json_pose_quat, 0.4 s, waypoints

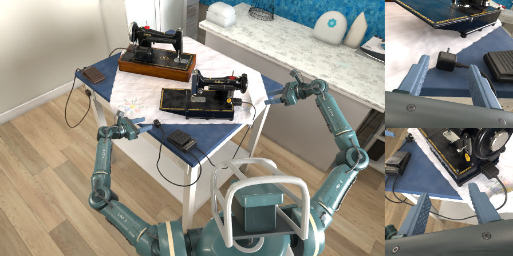R 594 -299 1122, 46 68 -56, 83 -56 1, 55. L 679 249 956, 45 -86 -24, -89 -46 -1, 54. Base. Camera -238 245 1886, 67 -16 -73, -19 -98 5
{"right": {"position": [0.594, -0.299, 1.122], "rotation": [0.216, -0.780, -0.417, -0.413], "gripper": 0.055}, "left": {"position": [0.679, 0.249, 0.956], "rotation": [0.317, 0.673, -0.409, 0.529], "gripper": 0.054}, "base": [0.000, 0.000, 0.000]}

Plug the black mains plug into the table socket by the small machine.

{"right": {"position": [0.595, -0.299, 1.122]}, "left": {"position": [0.703, 0.205, 0.940], "rotation": [0.310, 0.678, -0.410, 0.525], "gripper": 0.052}}
